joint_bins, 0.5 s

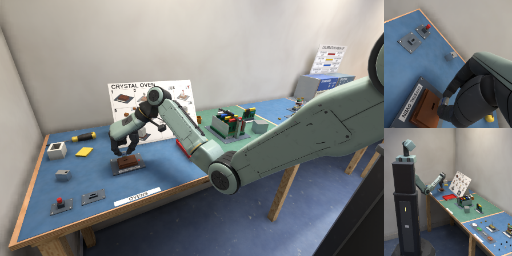R joints 40 29 91 33 -90 -64, 641 -311 64, 18 -17 -97, 87 49 7, 5, tips 20 39 148, 21 72 150, 8 54 76, -14 52 67. Torso joints 617. Base. Camera 365 249 483, 2 -89 -46, -100 -6 6

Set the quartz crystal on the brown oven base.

129 125 125 128 132 125 0 128 128 128 128 128 128 128 128 128 128 128 128 128 128 128 128
